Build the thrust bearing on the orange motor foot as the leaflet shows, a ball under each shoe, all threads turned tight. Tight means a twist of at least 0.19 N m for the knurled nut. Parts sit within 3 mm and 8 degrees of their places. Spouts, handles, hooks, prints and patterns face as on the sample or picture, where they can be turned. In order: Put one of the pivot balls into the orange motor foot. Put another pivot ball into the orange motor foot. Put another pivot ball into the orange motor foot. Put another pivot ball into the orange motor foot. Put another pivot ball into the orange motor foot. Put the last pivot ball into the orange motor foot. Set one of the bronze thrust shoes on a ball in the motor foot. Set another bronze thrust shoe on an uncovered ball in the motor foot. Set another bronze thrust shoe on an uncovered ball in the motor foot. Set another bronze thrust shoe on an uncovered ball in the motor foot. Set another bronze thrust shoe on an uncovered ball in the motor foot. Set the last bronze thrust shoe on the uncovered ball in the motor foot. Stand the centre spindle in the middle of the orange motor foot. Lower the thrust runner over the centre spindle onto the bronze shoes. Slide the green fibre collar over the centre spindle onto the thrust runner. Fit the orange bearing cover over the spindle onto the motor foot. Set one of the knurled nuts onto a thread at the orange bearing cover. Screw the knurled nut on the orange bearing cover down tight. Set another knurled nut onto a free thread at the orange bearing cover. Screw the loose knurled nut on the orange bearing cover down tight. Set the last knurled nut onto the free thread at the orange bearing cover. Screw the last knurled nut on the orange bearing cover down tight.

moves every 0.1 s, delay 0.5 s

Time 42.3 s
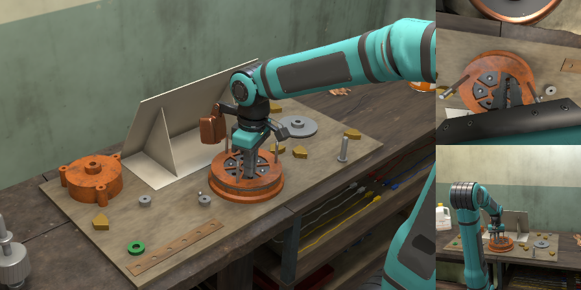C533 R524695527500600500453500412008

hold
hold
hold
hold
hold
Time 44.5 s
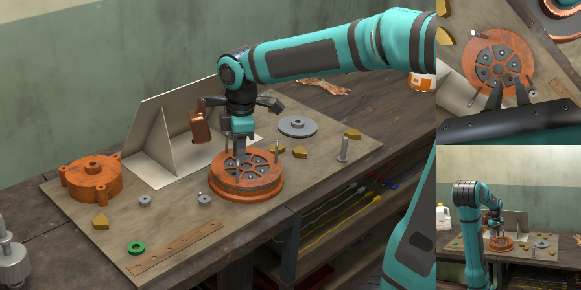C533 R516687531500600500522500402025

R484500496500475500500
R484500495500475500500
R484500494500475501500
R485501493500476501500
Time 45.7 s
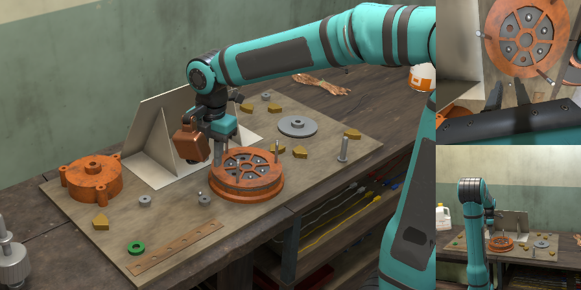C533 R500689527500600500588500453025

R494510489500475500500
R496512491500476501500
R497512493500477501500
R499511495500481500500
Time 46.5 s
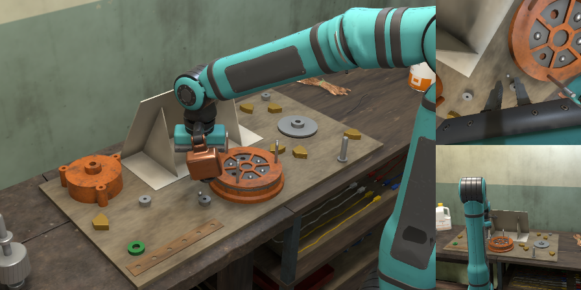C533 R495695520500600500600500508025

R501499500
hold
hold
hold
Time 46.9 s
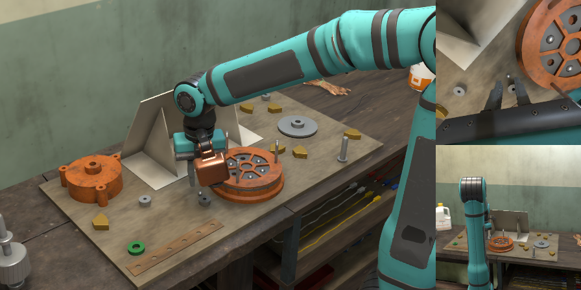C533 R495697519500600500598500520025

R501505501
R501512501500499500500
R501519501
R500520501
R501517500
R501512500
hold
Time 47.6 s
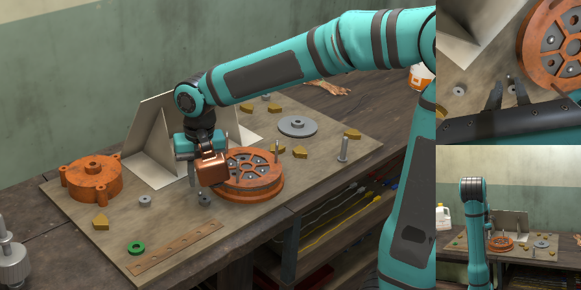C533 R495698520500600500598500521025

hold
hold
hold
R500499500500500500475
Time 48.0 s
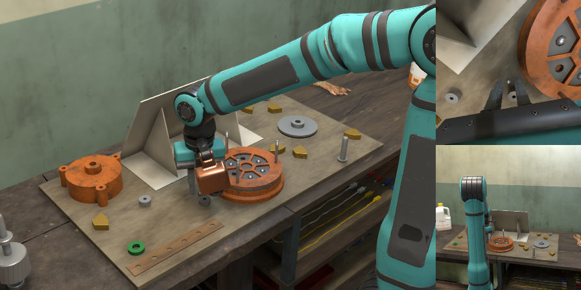C533 R495705520500600500598500521025

hold
hold
hold
R501494499
R501485499
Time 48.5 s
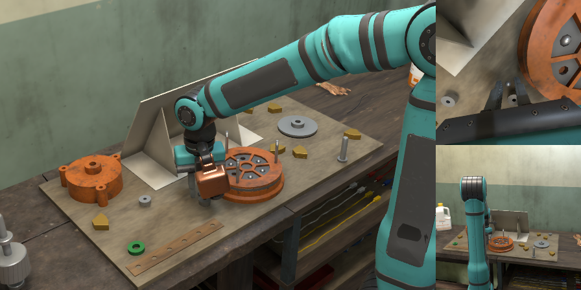C533 R495706520500600500598500521025

R504472501
R508459503
R518455508
R529458513
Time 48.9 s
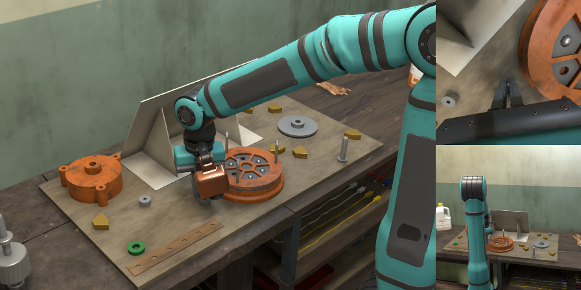C533 R495706520500600499598500521009

R539469518500501500500
R546482521
R543495519
R532506514
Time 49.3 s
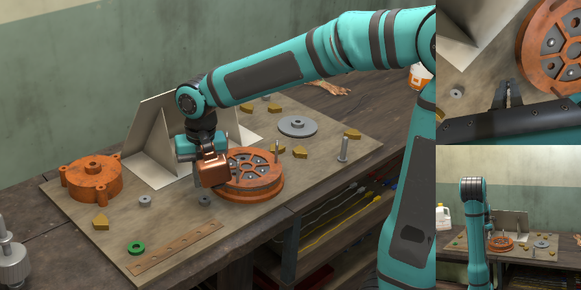C533 R497695521500600499598500521009

R519509508
R508507504
hold
hold
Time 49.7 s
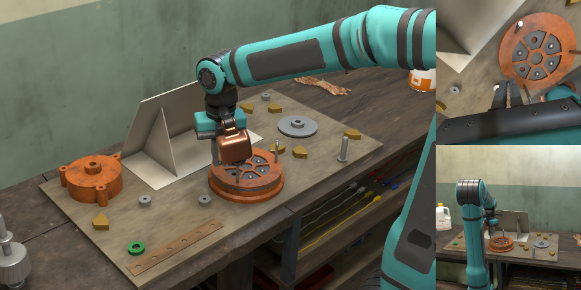C533 R510687527499600499598501521008

R501499499
R501499499
hold
hold
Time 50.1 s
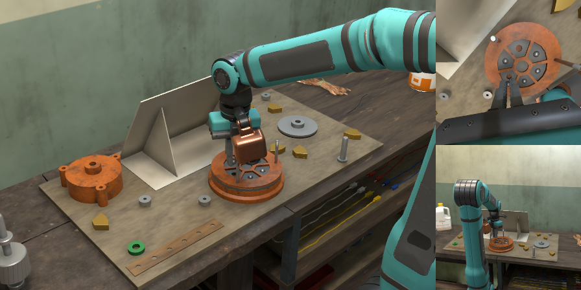C533 R515690530500600499598500521008

R501504499
R502508499
R502512499
R501513500
R500511500
R500508500
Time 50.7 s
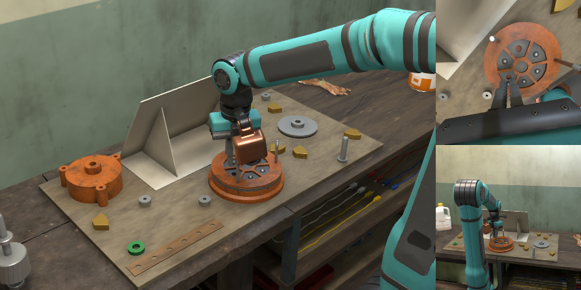C533 R515690530500600499598500521008

hold
hold
hold
hold
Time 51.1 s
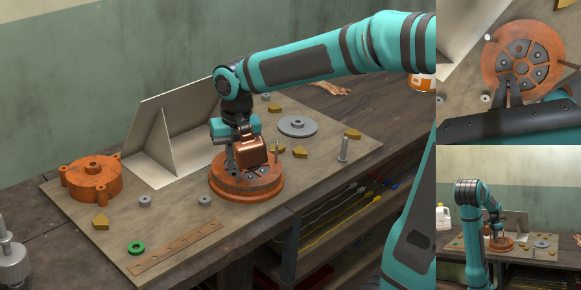C533 R515694530500600499598500521008

R501499500501500500512
hold
hold
hold
R500499499
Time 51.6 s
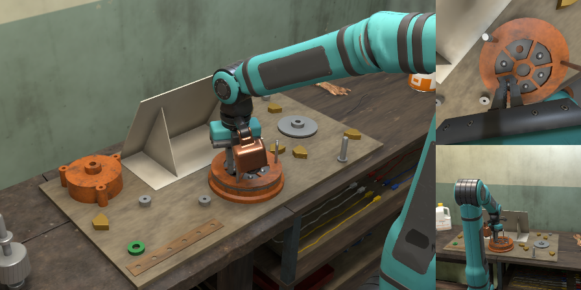C533 R515696530500600499598500521008

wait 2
R500487502500502500500
R499474505500505500500
R496455510500511501500
R493442515500516501500
R491434520500520500500
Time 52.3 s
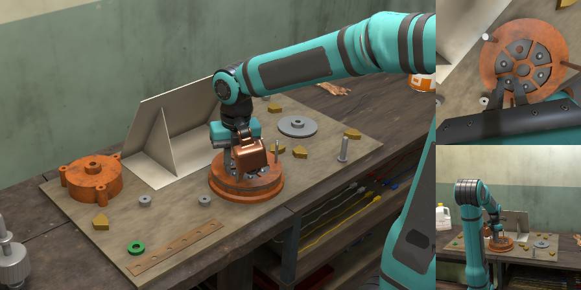C533 R515696530500600500598500521020

R489431522500522500500
R488432525501522500500
R486433526501522500500
R482436530501521500500
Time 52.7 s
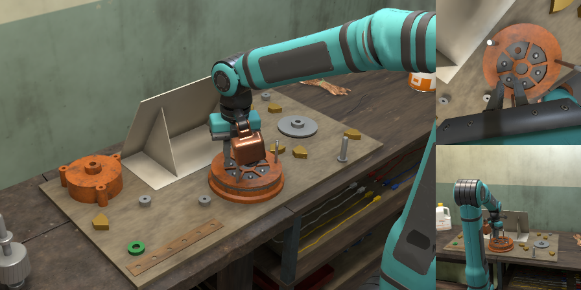C533 R514687532500600500599500513020

R476440534500520499500
R469448539500518499500
R464457543500516500500
R458474547501516501500
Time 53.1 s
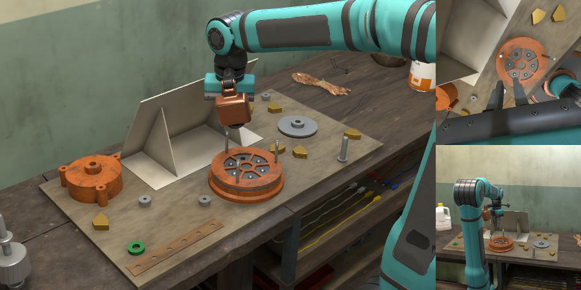C533 R510665539500600500599500489020

R455492548501518502500
R457517544501517502500
R461538538501516501500
R467553531501513501500
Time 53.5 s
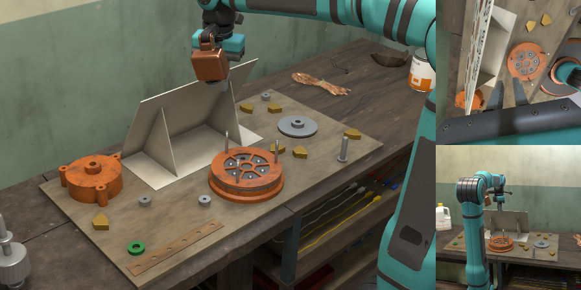C533 R502645550501600500594500467020

R470560527500512501500
R472562524500511501500
R474563523500510500500
R474563522500510500500
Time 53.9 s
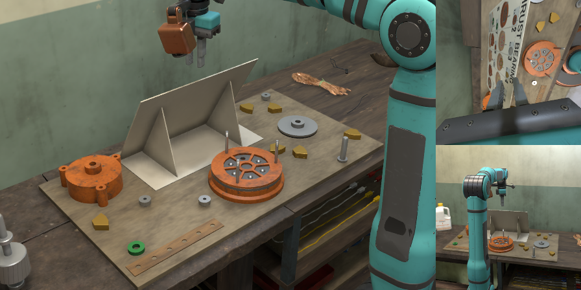C533 R488644565499600501586501450020

R475564522500509500500
R476563521499509501500
R477561520499509501500
R482550516499507501500
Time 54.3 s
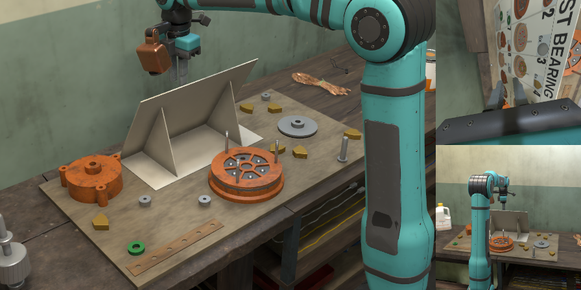C533 R477663575499600501578501438020

R486536511500505500500
R493519506
R497508502
hold
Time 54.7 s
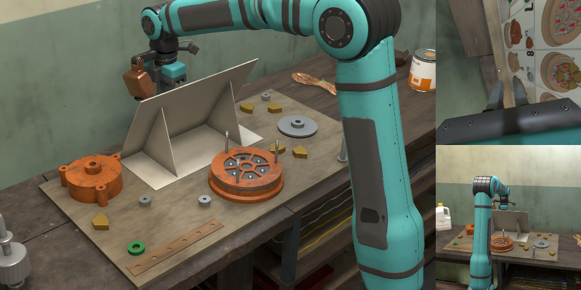C533 R469685582499600500571501430020

hold
hold
R501505500500501500500
R502512500
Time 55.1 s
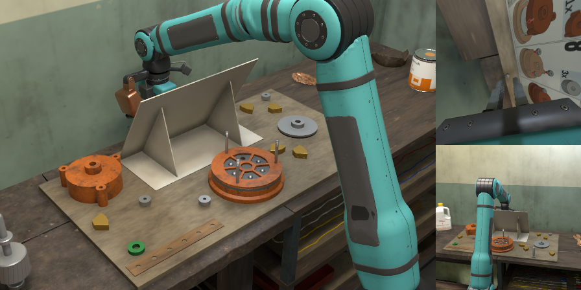C533 R464697586500600500567500426020

R502518500
R502520500
R501516500
R501512500
hold
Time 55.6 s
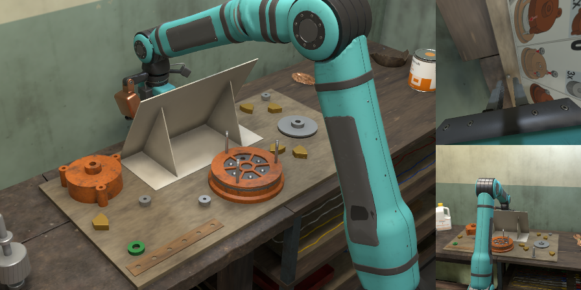C533 R464698586500600500567500426020

R501502499
hold
hold
hold
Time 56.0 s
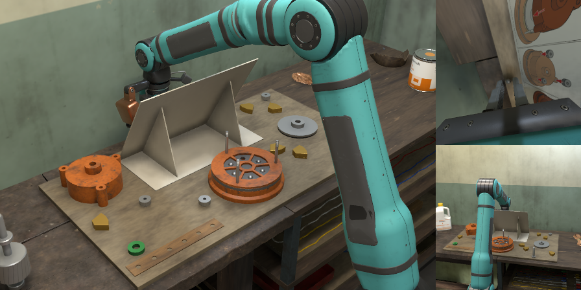C533 R465705586500600500566500425020

R500499500500500500480
hold
hold
hold
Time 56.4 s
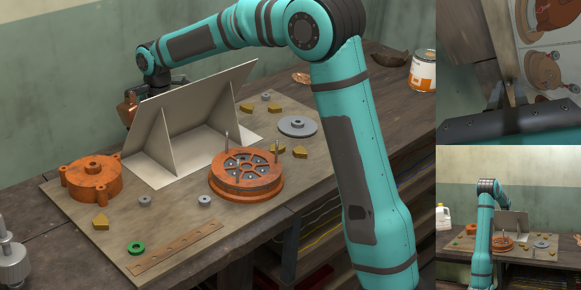C533 R465706586500600500566500425020

R501497499
R502488499
R504476497500499500500
R508459494500496501500
R513446490501493501500
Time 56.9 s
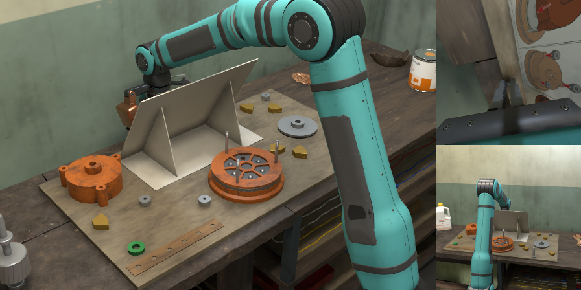C533 R464706586500600500566500425009

R518438488501491501500
R520435486501491500500
R521435486500491500500
R521436485500490500500
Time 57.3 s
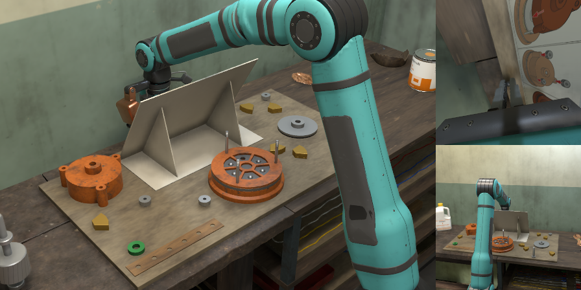C533 R465700585500600500567500426009

R522437485500490501500
R523437483500489501500
R525437482500489500500
R527440479500487500500
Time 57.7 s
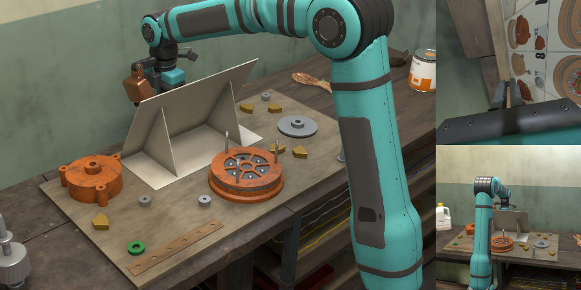C533 R471680581499600501575502433008

R530445474499485499500
R534451468499483498500
R539466461498482497500
R544482456498483497500
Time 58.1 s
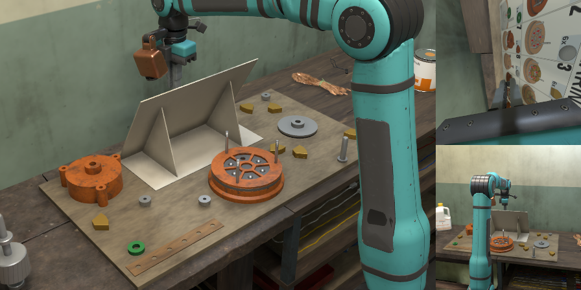C533 R479659576497600501582502443008

R547500455498486498500
R549513457499490500500
R545528465500491501500
R540541472500489501500
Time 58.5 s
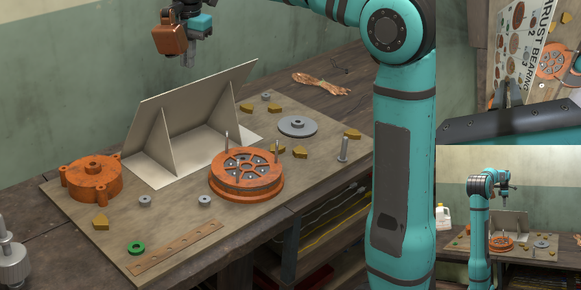C533 R489643567499600499591501459008

R532552481500486501500
R527559486500483500500
R522562490501481500500
R519563492501479500500
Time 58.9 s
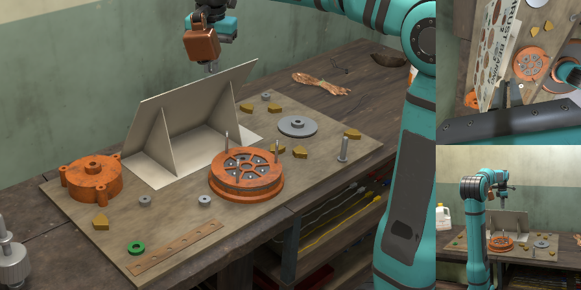C533 R505645553500600498596500473008

R517563495501479500500
R516560496501479500500
R513550497501483500500
R509537497501487500500
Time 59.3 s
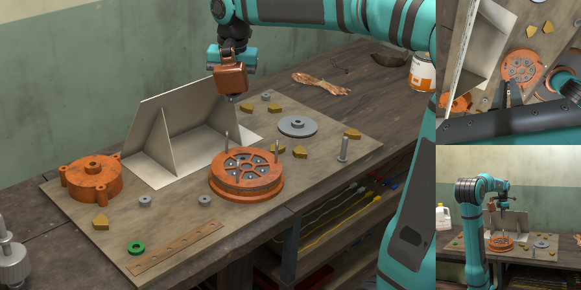C533 R514664548499600498600500490008

R505521498
R502509499
R501501499500499500500
hold
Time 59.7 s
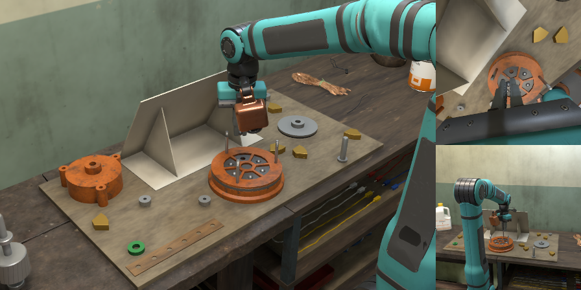C533 R520684547500600499599501514008

hold
R500499500
R500502500
R500506500
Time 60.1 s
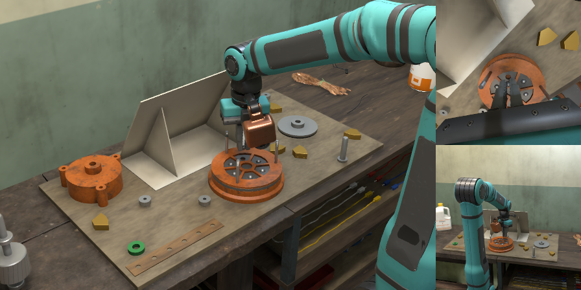C533 R521690546500600500598500520008

R500510500
R500512499
R501512499
R501509499
R501506499
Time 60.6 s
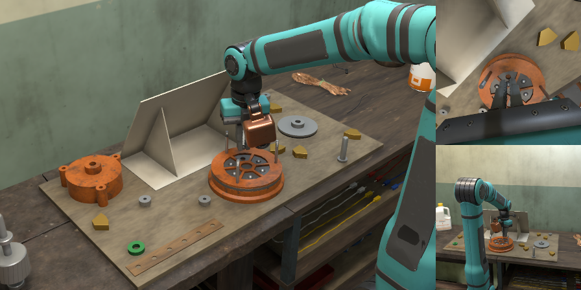C533 R521690546500600500598500520008

hold
hold
hold
hold
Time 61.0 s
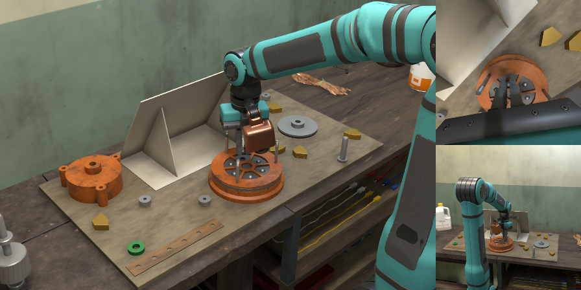C533 R521694546500600500598500520008

R501499500500500500512
hold
hold
hold
hold
